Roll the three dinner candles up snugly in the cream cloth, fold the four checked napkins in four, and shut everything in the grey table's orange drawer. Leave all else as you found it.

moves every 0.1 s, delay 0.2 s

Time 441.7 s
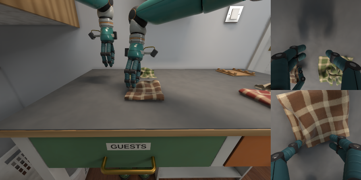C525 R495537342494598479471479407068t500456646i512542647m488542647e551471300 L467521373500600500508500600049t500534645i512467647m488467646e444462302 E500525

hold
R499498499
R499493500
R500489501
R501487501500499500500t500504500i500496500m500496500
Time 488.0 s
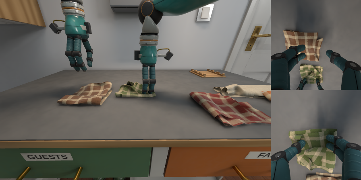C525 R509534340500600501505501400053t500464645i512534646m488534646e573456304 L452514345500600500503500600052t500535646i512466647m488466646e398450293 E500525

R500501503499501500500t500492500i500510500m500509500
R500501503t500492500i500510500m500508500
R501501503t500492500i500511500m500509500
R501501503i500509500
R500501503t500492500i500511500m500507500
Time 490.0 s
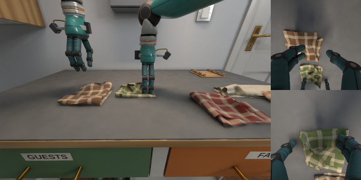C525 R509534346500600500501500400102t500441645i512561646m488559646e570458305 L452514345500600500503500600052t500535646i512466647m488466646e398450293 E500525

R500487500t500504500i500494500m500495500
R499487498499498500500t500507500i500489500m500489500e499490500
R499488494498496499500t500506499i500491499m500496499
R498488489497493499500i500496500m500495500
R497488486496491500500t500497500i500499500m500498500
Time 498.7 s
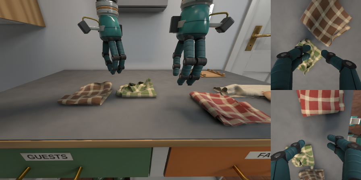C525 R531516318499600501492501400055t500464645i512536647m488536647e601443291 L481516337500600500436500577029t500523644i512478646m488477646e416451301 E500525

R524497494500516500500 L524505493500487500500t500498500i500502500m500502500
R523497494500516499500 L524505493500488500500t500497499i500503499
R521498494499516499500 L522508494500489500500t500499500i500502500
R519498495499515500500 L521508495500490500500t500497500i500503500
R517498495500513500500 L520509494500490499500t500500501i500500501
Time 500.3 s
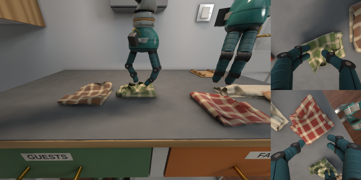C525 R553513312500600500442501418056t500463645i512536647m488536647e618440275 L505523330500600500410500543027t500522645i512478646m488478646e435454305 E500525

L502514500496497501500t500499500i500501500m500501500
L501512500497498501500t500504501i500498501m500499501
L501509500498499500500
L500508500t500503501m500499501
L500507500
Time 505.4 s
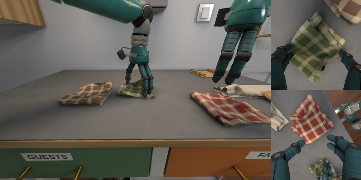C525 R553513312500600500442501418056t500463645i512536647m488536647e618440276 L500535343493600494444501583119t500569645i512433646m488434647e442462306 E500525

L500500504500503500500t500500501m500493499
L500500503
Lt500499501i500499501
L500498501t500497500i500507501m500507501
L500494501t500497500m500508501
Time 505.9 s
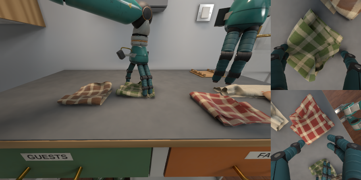C525 R553513312500600500442501418056t500463645i512536647m488536647e618440275 L500535344493600494448501585126t500573645i512424645m488422645e443463306 E500525

L500490501m500507501
L500488501t500498501i500502501m500502501
L500487500500502500500t500490503i500507503m500507503
L500487498501503499500t500493500i500509500m500508500
L499486496501505498500t500492499i500510499m500510499
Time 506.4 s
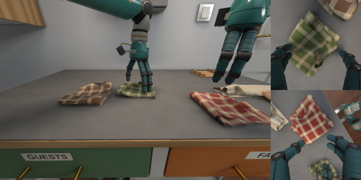C525 R553513312500600500442501418056t500463645i512536647m488536647e618440275 L500531345493600495448501585122t500569645i512431646m488430647e443461306 E500525

L499486495502508498500m500507498
L500487494502509497500t500495501i500503501m500503501
L499488494502510497500t500483502i500512502m500512502
L499490494501509497500t500500499i500501500m500501500
L500492495501507498500t500499500i500504500m500504500
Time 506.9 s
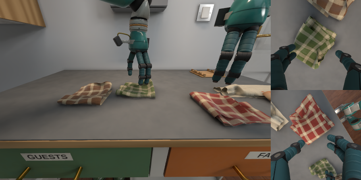C525 R553513312500600500442501418056t500463645i512536647m488536647e618440275 L500524343496600498458500591100t500559646i512442647m488442647e438456306 E500525

L500494497501504498500t500492499i500509499m500509499
L500497499500502499500t500504499i500496499m500497499
Lm500494499
hold
hold
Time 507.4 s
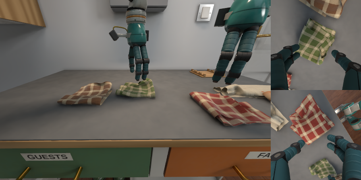C525 R553513312500600500442501418056t500463645i512536647m488536647e618440275 L500520341500600500468500595081t500549647i512451647m488451648e434454305 E500525

L500502499500502500500t500489500i500509500m500508500
L500504499500504500500t500484500i500511500m500511500
L499505499500505500500t500488500i500511500m500511500
L500505499500505500500i500511500m500511500
L500505499500506500500i500512500m500511500
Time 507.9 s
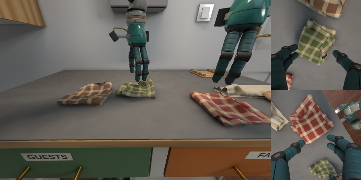C525 R553513312500600500442501418056t500463645i512536647m488536647e618440275 L500520340500600500470500595087t500552646i512448647m488447647e434455305 E500525

L500506499500507500500t500498500i500512500m500512500
L499506499500508500500t500495500i500511500m500511500
L499506499500507500500t500490500i500505500m500505500
L500507499500507500500t500489500i500504500m500505500
L500507498500506500500t500494499i500506499m500506499
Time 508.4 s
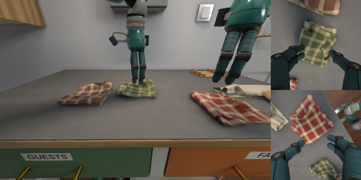C525 R553513312500600500442501418056t500463645i512536647m488536647e618440275 L500523340500600500482500598061t500543646i512465647m488464647e434456306 E500525

L500507498500505500500t500497500i500502500m500502500
L499507499500505500500t500495499i500504499m500504499
L500507499500504500500t500498500i500499500m500499500
L500507500
L500507500500501500500
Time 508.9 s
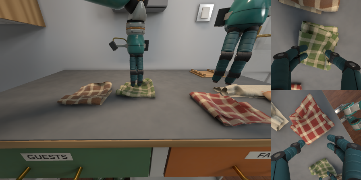C525 R553513312500600500442501418056t500463645i512536647m488536647e618440275 L499527339500600500494500600043t500531645i512472646m488472647e433458306 E500525

L500508500
L500508500
L500508500
L500507500
L500507500
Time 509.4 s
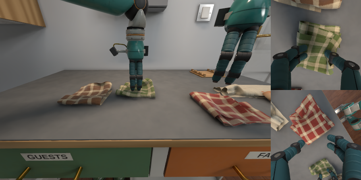C525 R553513312500600500442501418056t500463645i512536647m488536647e618440275 L500531339500600500496500600042t500530645i512471646m488471646e433461306 E500525

L500506500
L500505501t500503500i500497500m500497500
L500503502
L500502502t500505500i500495500m500495500
L500502503500499500500t500506500i500494500m500494500
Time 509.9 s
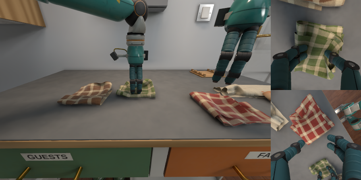C525 R553513312500600500442501418056t500463645i512536647m488536647e618440275 L500534339500600500496500600043t500530645i512470646m488471646e434462306 E500525

L499502503t500507500i500494500m500493500
L499502503t500509500i500492500m500491500
L500502503t500509501i500492501m500492501
L500502503t500511501i500490501m500490501
L500502503t500511500i500491500m500490500
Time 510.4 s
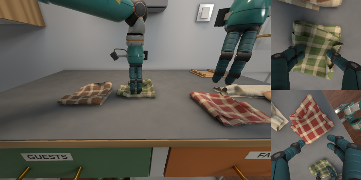C525 R553513312500600500442501418056t500463645i512536647m488536647e618440275 L499534341500600500496500600055t500537645i512464646m488464646e434463306 E500525

L500502503t500511500i500491500m500490500
L500502503t500510499i500490499m500489499
L500502503t500505500i500491499m500490499
L500502502t500501500i500491499m500490499
L500501502t500497501
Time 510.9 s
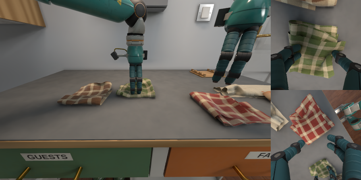C525 R553513312500600500442500418056t500463645i512536647m488536647e618440275 L499534343500600500495500600081t500551645i512453646m488453646e435463306 E500525

L500501502500499500500t500500501i500493500m500492500
L500501502
L500501503t500504500i500495500m500493500
L500501503
L500501503t500505500i500496501m500493500
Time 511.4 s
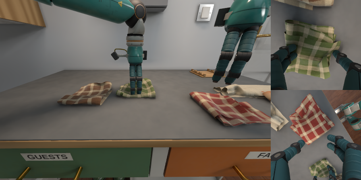C525 R553513312500600500442501418056t500463645i512536647m488536647e618440275 L499535344500600499495501600091t500552646i512444646m488445646e436463306 E500525

L500501503i500498501
L500501503t500505500m500493500
L500501502
L500500502i500502500m500497499
L500500502m500500499
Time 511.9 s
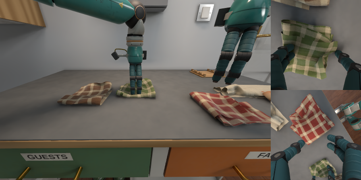C525 R553513312500600500442501418056t500463645i512536647m488536647e618440275 L499535346500600499494501600104t500558646i512438646m488437646e437463306 E500525

Lt500498499i500505500m500503500
L500496501t500497500i500505501m500507501
L500492501t500501500i500501500m500503501
L500489501t500495501i500505501m500507501
L499488501t500500499i500503500m500504500
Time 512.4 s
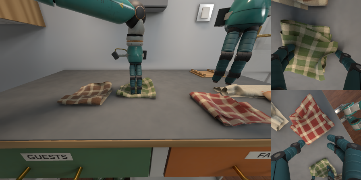C525 R553513312500600500442501418056t500463645i512536647m488536647e618440275 L499534346500600499495501600102t500558645i512441646m488438646e438463306 E500525

L498487499t500492500i500511500m500512500
L498486497t500492500i500511500m500512500
L497485494500501500500t500491500i500511500m500512500
L495485490500502500500t500494500i500505500m500505500
L493486488t500495500i500503500m500503500
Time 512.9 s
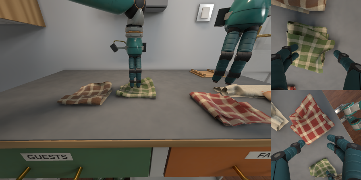C525 R553513312500600500442501418056t500463645i512536647m488536647e618440275 L498528346500600500495500600085t500552646i512451647m488450647e436459306 E500525

L493486488500501500500t500498501i500506500m500506500
L493487488500502500500t500502500i500501500m500502500
L494488489t500498500
L495491491t500492499i500506500m500506500
L496493493500501500500t500498500i500499500m500499500
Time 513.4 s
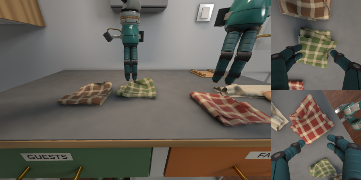C525 R553513312500600500442500418056t500463645i512536647m488536647e618440275 L495520340500600500498500600071t500546646i512459647m488459647e429455305 E500525

L498496496
Lt500502500
hold
hold
L502503497t500496500i500504500m500504500
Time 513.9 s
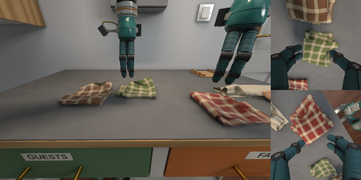C525 R553513312500600500442501418056t500463645i512536647m488536647e618440275 L493516337500600500499500600068t500544646i512458647m488458647e426453304 E500525

L504507494500501500500t500488500i500512500m500512500
L505510492t500488500m500512500
L506510490t500488500i500512500m500512500
L507511489500501500500t500498500i500501500m500501500
L507512489t500492498i500507499m500506499e504502501
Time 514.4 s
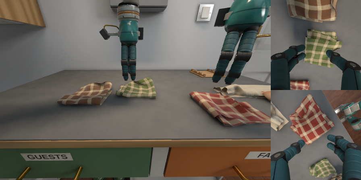C525 R553513312500600500442501418056t500463645i512536647m488536647e618440275 L495519334500600500500500600048t500533646i512467647m488468647e426454304 E500525

L507512489500501500500t500496500i500504500m500504500
L506512490t500495500i500505500m500505500
L505512492500501500500t500499500i500501500m500501500
L503511495t500489497i500509498m500508498
L502510497t500499500i500503500m500502500
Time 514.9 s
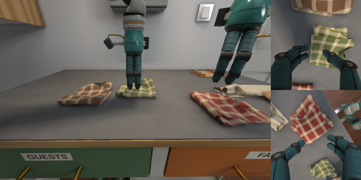C525 R553513312500600500442501418056t500463645i512536647m488536647e618440275 L499526329500600500502500600034t500526645i512474647m488474647e428456305 E500525

L501510497t500495499i500505499m500504499
L501509498t500504502i500498501m500499501
L501509499t500503501m500499501
L501508500
L500508500
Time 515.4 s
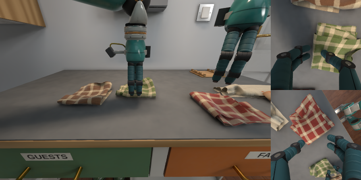C525 R553513312500600500442501418056t500463645i512536647m488536647e618440275 L500531327500600500502500600027t500522645i512478646m488478646e429459305 E500525

L500507500
L500506500t500499500i500501500m500501500
L500503501t500496499i500503499m500503499
L500502502t500497500i500504500m500504500
L500502503t500497499i500503499m500503499
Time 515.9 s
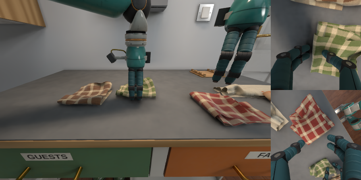C525 R553513312500600500442501418056t500463645i512536647m488536647e618440275 L500535327500600501502499600029t500523645i512477647m488477647e429461305 E500525

L500501502t500491497i500507498m500507498
L500501502t500500501i500501500m500501500
L500501502t500495499i500504499m500504499
L500500502t500488496i500510497m500510497
L500501503t500479490i500518493m500518493
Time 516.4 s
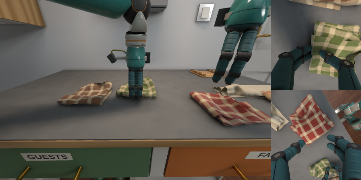C525 R553513312500600500442500418056t500463645i512536647m488536647e618440275 L500535328500600501502499600017t500517644i512483646m488483646e430461305 E500525

Li500516494m500516494
L500500502t500487494i500512496m500512496
L500499503m500512496
L500500503i500512496
L500500502t500486493i500513495m500514495
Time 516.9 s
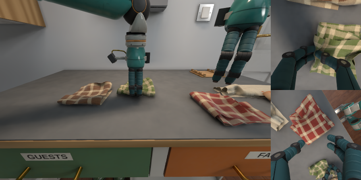C525 R553513312500600500442501418056t500463645i512536647m488536647e618440275 L500535329500600500502500600000t500506641i512492643m488491644e430462305 E500525

Lm500514494
Lt500485492i500513494
Lt500484492i500514494m500514494
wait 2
L500498500t500484491m500515493
L500496500i500515493
L500494500t500484491m500515493
L500492500t500484491
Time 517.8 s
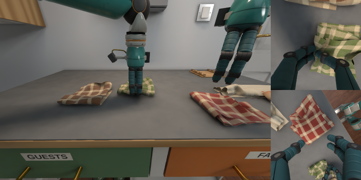C525 R553513312500600500442501418056t500463645i512536647m488536647e618440275 L500535330500600501502499600000t500506642i512493644m488492645e430461305 E500525

L500490501
L500488501
L500486502
L500484502
L500483502
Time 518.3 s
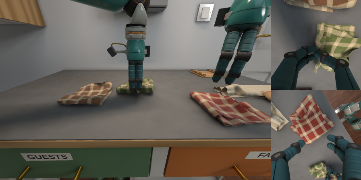C525 R553513312500600500442501418056t500463645i512536647m488536647e618440275 L500530330500600501502499600000t500506642i512494644m488494644e430459305 E500525

L500482503
L500481503
L500480503
L501479503
L501478503
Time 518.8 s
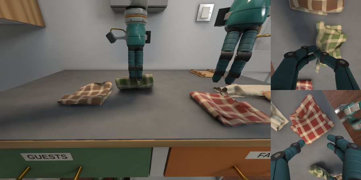C525 R553513312500600500442501418056t500463645i512536647m488536647e618440275 L500520332500600501502499600000t500506642i512494644m488494644e430454305 E500525

L500476504
L500475504
L500475504
L500477504
L501481503
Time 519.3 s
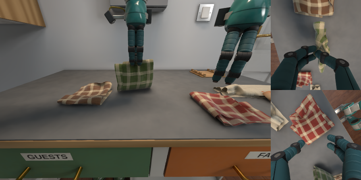C525 R553513312500600500442501418056t500463645i512536647m488536647e618440275 L500508334500600501502499600000t500506642i512494644m488494644e431448304 E500525

L500486502
L500492501
hold
hold
hold
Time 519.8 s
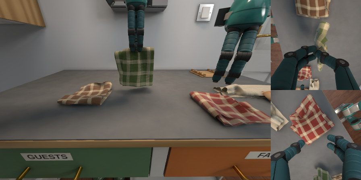C525 R553513312500600500442501418056t500463645i512536647m488536647e618440275 L500499335500600501502499600000t500506642i512494644m488494644e432443304 E500525

B499500500
B492497500
B480491501
B467485502
B456480502
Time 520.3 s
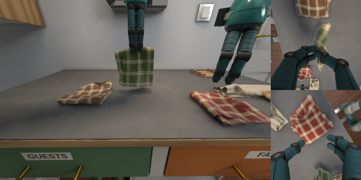C525 R553513312500600500442500418056t500463645i512536647m488536647e618440274 L500499335500600500502500600000t500506642i512494644m488494644e432443303 E500525

B449477502
B446475503
B447476503
B450477503
R500500501 B457481502
